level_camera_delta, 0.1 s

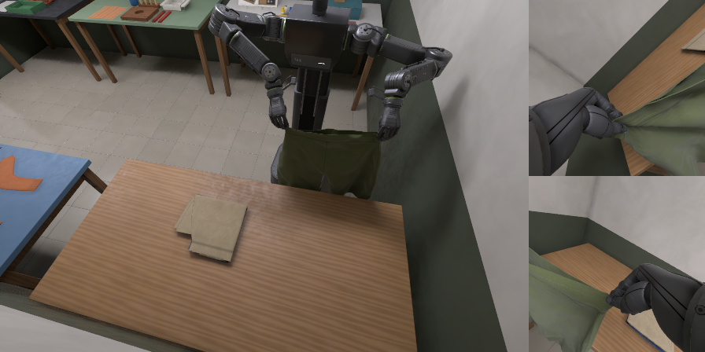R 60 675 716, 29 94 -17, -11 -14 -98, 0, tips 12 39 103, 20 37 104, 4 44 107, -11 38 102, -23 40 92. L 410 676 636, -3 99 -14, 22 14 96, 0, tips 13 -33 106, 20 -42 106, 2 -40 106, -11 -38 102, -23 -40 92. Base. Camera 1045, -3 82 57, 100 4 0

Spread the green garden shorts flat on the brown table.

R500531500t503518492i496492496m500491495r500500500 L500530500t503474488i496515494m502507496l500500500
